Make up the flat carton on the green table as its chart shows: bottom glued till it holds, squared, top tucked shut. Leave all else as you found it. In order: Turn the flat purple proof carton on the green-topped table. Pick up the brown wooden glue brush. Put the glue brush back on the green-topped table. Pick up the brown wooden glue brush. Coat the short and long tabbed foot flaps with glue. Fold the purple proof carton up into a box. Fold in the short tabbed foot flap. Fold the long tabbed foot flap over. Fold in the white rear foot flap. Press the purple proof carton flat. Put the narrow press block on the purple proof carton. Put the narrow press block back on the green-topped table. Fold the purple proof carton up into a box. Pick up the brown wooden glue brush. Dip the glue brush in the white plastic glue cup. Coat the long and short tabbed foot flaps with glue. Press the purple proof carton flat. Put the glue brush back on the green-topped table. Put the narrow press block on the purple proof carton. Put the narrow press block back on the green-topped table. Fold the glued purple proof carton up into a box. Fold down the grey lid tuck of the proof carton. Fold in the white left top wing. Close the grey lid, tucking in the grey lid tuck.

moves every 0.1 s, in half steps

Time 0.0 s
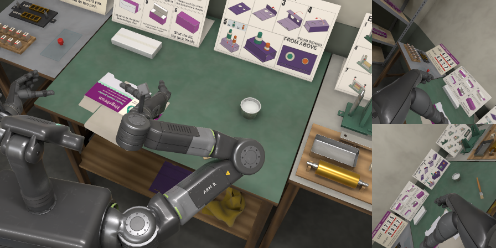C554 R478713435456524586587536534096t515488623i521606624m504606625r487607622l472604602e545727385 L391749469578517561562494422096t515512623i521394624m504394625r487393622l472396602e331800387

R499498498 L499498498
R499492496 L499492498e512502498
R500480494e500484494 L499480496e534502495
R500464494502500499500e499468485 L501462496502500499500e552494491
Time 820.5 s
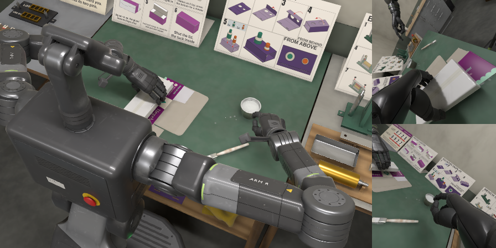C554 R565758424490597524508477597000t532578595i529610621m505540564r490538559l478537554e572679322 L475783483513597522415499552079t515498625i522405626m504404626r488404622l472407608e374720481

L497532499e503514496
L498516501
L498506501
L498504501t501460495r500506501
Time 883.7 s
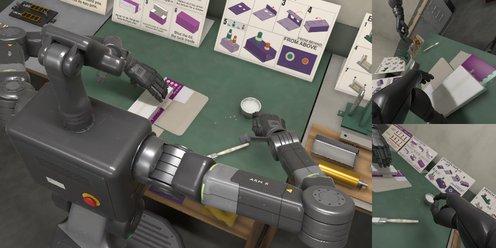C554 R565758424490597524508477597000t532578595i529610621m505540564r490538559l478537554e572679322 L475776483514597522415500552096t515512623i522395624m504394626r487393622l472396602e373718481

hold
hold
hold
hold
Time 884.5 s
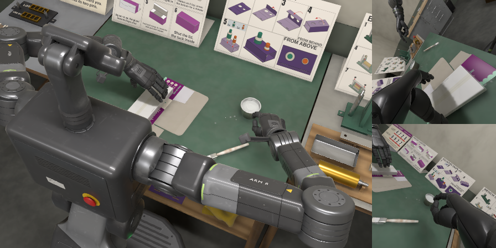C554 R565758424490597524508477597000t532578595i529610621m505540564r490538559l478537554e572679322 L475776483514597522415500552096t515512623i522395624m504394626r487393622l472396602e373718481

hold
hold
hold
hold
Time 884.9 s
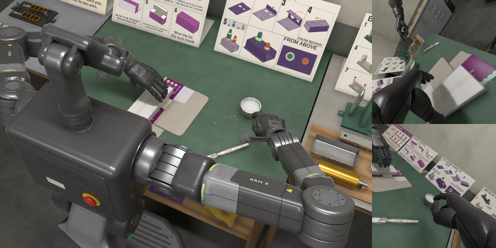C554 R565758424490597524508477597000t532578595i529610621m505540564r490538559l478537554e572679322 L475776483514597522415500552096t515512623i522395624m504394626r487393622l472396602e373718481

hold
hold
hold
hold
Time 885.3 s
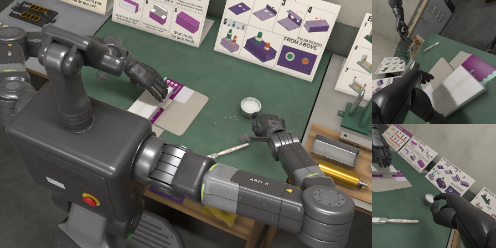C554 R565758424490597524508477597000t532578595i529610621m505540564r490538559l478537554e572679322 L475776483514597522415500552096t515512623i522395624m504394626r487393622l472396602e373718481

hold
hold
hold
hold
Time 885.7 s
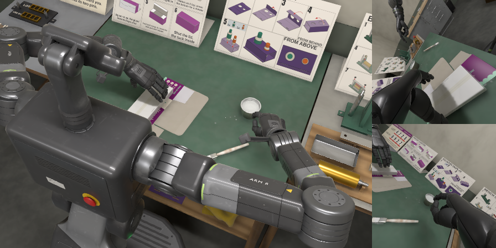C554 R565758424490597524508477597000t532578595i529610621m505540564r490538559l478537554e572679322 L475776483514597522415500552096t515512623i522395624m504394626r487393622l472396602e373718481

hold
hold
hold
hold
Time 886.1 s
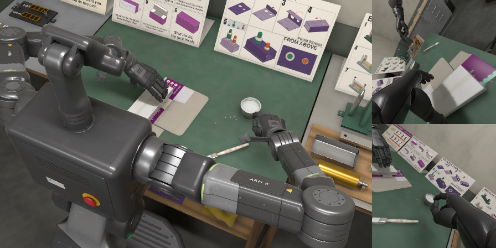C554 R565758424490597524508477597000t532578595i529610621m505540564r490538559l478537554e572679322 L475776483514597522415500552096t515512623i522395624m504394626r487393622l472396602e373718481

hold
hold
hold
hold
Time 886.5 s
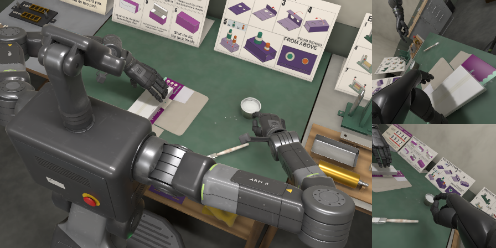C554 R565758424490597524508477597000t532578595i529610621m505540564r490538559l478537554e572679322 L475776483514597522415500552096t515512623i522395624m504394626r487393622l472396602e373718481

hold
hold
hold
hold
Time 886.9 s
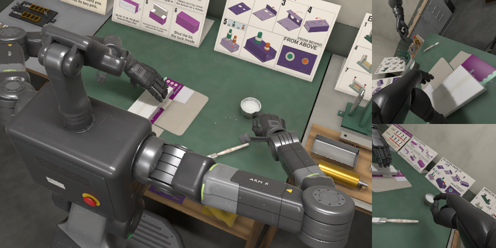C554 R565758424490597524508477597000t532578595i529610621m505540564r490538559l478537554e572679322 L475776483514597522415500552096t515512623i522395624m504394626r487393622l472396602e373718481

hold
hold
hold
hold
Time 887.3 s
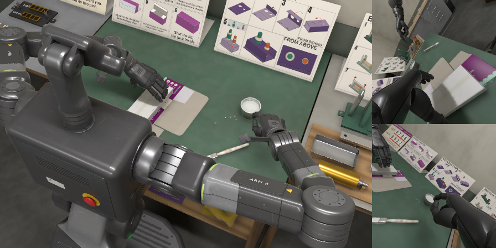C554 R565758424490597524508477597000t532578595i529610621m505540564r490538559l478537554e572679322 L475776483514597522415500552096t515512623i522395624m504394626r487393622l472396602e373718481

hold
hold
hold
hold
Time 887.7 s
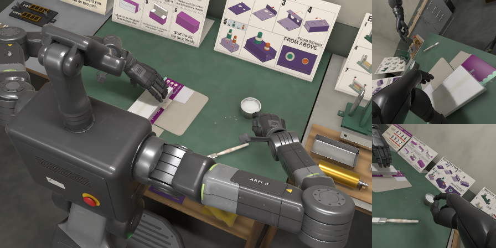C554 R565758424490597524508477597000t532578595i529610621m505540564r490538559l478537554e572679322 L475776483514597522415500552096t515512623i522395624m504394626r487393622l472396602e373718481

hold
hold
hold
hold
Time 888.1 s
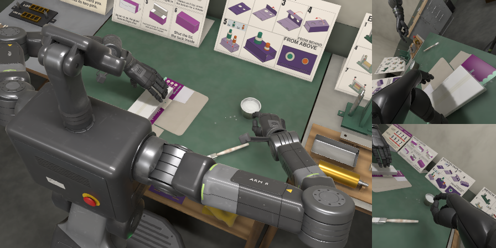C554 R565758424490597524508477597000t532578595i529610621m505540564r490538559l478537554e572679322 L475776483514597522415500552096t515512623i522395624m504394626r487393622l472396602e373718481

hold
hold
hold
hold
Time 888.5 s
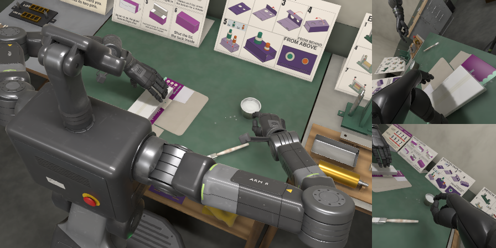C554 R565758424490597524508477597000t532578595i529610621m505540564r490538559l478537554e572679322 L475776483514597522415500552096t515512623i522395624m504394626r487393622l472396602e373718481

hold
hold
hold
hold
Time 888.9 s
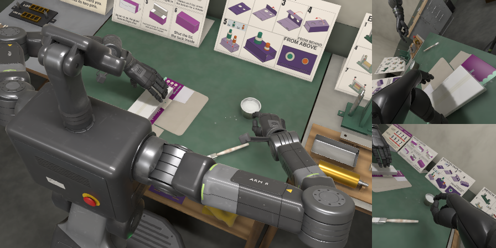C554 R565758424490597524508477597000t532578595i529610621m505540564r490538559l478537554e572679322 L475776483514597522415500552096t515512623i522395624m504394626r487393622l472396602e373718481

hold
hold
hold
hold
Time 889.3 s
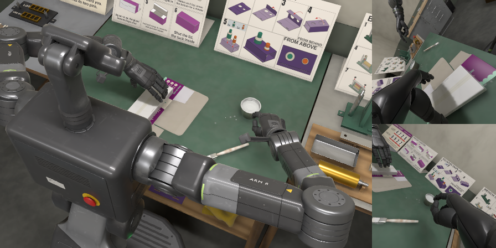C554 R565758424490597524508477597000t532578595i529610621m505540564r490538559l478537554e572679322 L475776483514597522415500552096t515512623i522395624m504394626r487393622l472396602e373718481

hold
hold
hold
hold
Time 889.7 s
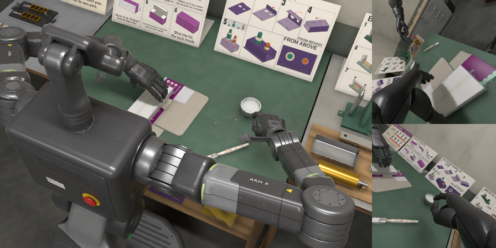C554 R565758424490597524508477597000t532578595i529610621m505540564r490538559l478537554e572679322 L475776483514597522415500552096t515512623i522395624m504394626r487393622l472396602e373718481

hold
hold
hold
hold
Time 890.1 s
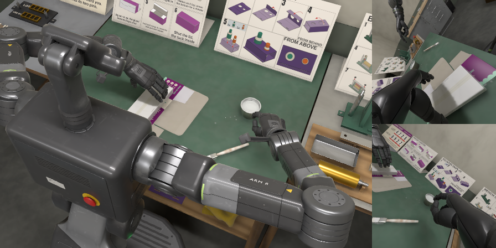C554 R565758424490597524508477597000t532578595i529610621m505540564r490538559l478537554e572679322 L475776483514597522415500552096t515512623i522395624m504394626r487393622l472396602e373718481

hold
hold
hold
hold
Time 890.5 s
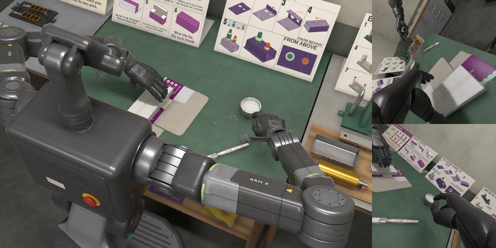C554 R565758424490597524508477597000t532578595i529610621m505540564r490538559l478537554e572679322 L475776483514597522415500552096t515512623i522395624m504394626r487393622l472396602e373718481

hold
hold
hold
hold
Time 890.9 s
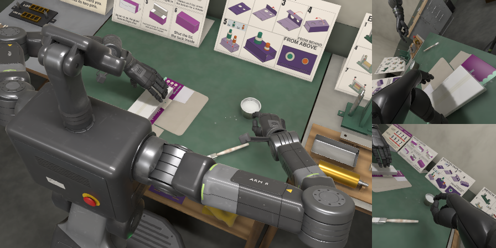C554 R565758424490597524508477597000t532578595i529610621m505540564r490538559l478537554e572679322 L475776483514597522415500552096t515512623i522395624m504394626r487393622l472396602e373718481

hold
hold
hold
hold
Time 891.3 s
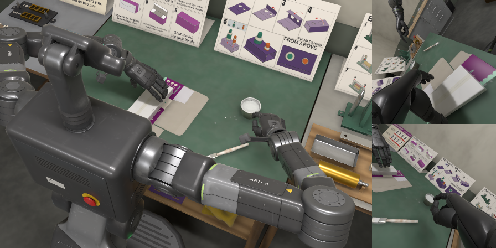C554 R565758424490597524508477597000t532578595i529610621m505540564r490538559l478537554e572679322 L475776483514597522415500552096t515512623i522395624m504394626r487393622l472396602e373718481

hold
hold
hold
hold
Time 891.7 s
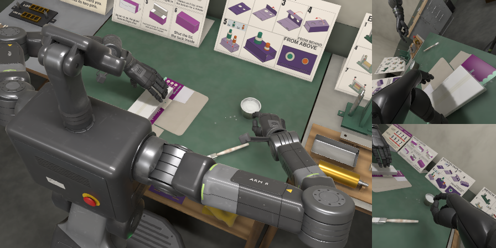C554 R565758424490597524508477597000t532578595i529610621m505540564r490538559l478537554e572679322 L475776483514597522415500552096t515512623i522395624m504394626r487393622l472396602e373718481

hold
hold
hold
hold
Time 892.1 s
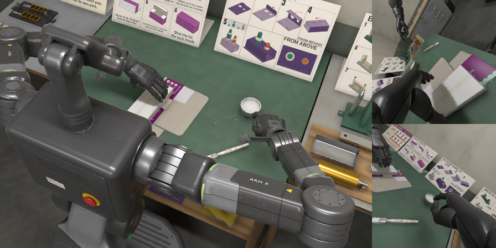C554 R565758424490597524508477597000t532578595i529610621m505540564r490538559l478537554e572679322 L475776483514597522415500552096t515512623i522395624m504394626r487393622l472396602e373718481

hold
hold
hold
hold
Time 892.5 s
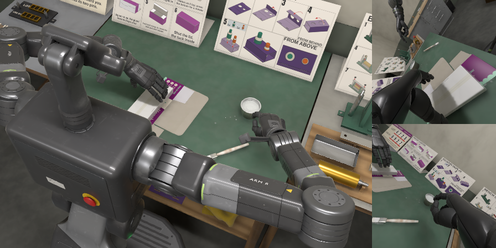C554 R565758424490597524508477597000t532578595i529610621m505540564r490538559l478537554e572679322 L475776483514597522415500552096t515512623i522395624m504394626r487393622l472396602e373718481

hold
hold
hold
hold
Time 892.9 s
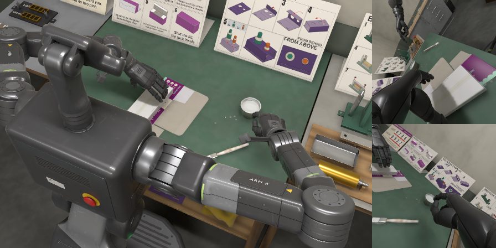C554 R565758424490597524508477597000t532578595i529610621m505540564r490538559l478537554e572679322 L475776483514597522415500552096t515512623i522395624m504394626r487393622l472396602e373718481

hold
hold
hold
hold
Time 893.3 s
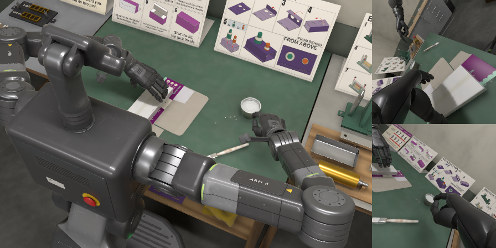C554 R565758424490597524508477597000t532578595i529610621m505540564r490538559l478537554e572679322 L475776483514597522415500552096t515512623i522395624m504394626r487393622l472396602e373718481

hold
hold
hold
hold
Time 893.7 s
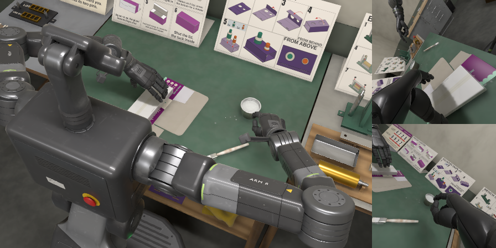C554 R565758424490597524508477597000t532578595i529610621m505540564r490538559l478537554e572679322 L475776483514597522415500552096t515512623i522395624m504394626r487393622l472396602e373718481

hold
hold
hold
hold
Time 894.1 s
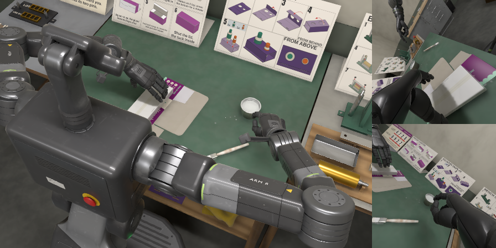C554 R565758424490597524508477597000t532578595i529610621m505540564r490538559l478537554e572679322 L475776483514597522415500552096t515512623i522395624m504394626r487393622l472396602e373718481

hold
hold
hold
hold
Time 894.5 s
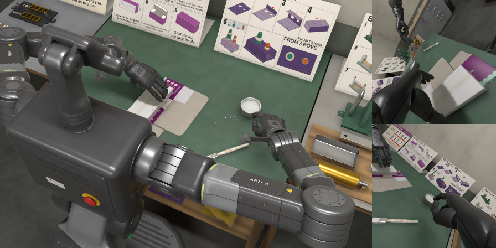C554 R565758424490597524508477597000t532578595i529610621m505540564r490538559l478537554e572679322 L475776483514597522415500552096t515512623i522395624m504394626r487393622l472396602e373718481

hold
hold
hold
hold
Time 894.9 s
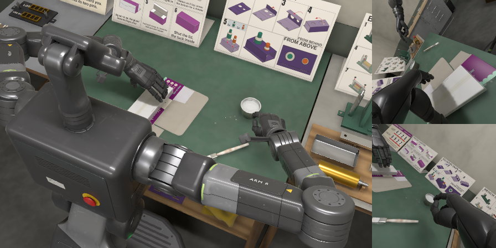C554 R565758424490597524508477597000t532578595i529610621m505540564r490538559l478537554e572679322 L475776483514597522415500552096t515512623i522395624m504394626r487393622l472396602e373718481

hold
hold
hold
hold
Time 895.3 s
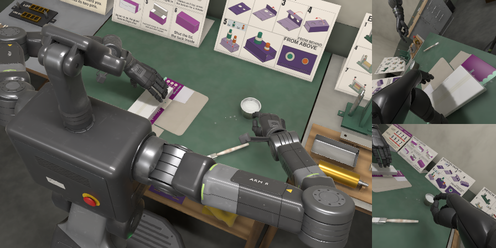C554 R565758424490597524508477597000t532578595i529610621m505540564r490538559l478537554e572679322 L475776483514597522415500552096t515512623i522395624m504394626r487393622l472396602e373718481

L500510500
L500522500
L498532501
L496532502
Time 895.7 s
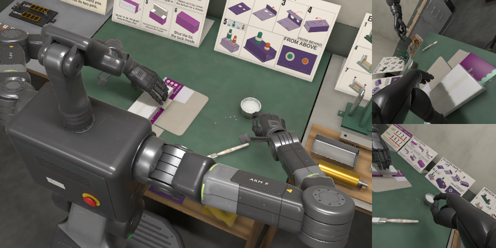C554 R565758424490597524508477597000t532578595i529610621m505540564r490538559l478537554e572679322 L475780483514597522415500552096t515512623i522395624m504394626r487393622l472396602e374719481

L498532501
L498532501
L498532501
L498530501e506506499
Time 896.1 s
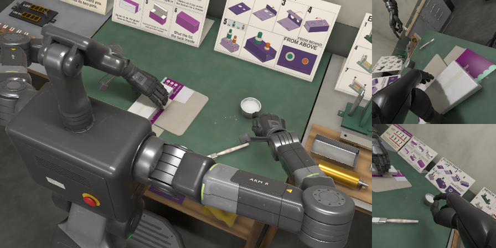C554 R565758424490597524508477597000t532578595i529610621m505540564r490538559l478537554e572679322 L475786483514597522415500552096t515512623i522395624m504394626r487393622l472396602e374722480

L499520498e505502502
Le503500501
L498500501
hold
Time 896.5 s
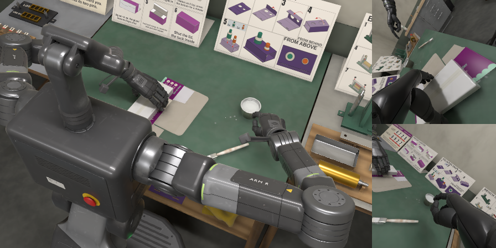C554 R565758424490597524508477597000t532578595i529610621m505540564r490538559l478537554e572679322 L475788483514597522415500553096t515512623i522395624m504394626r487393622l472396602e375723480

hold
hold
Lt500491502i499503501m500503500r500503500l500502501
Lt500489502i499508501m500508500r500508500l500506503
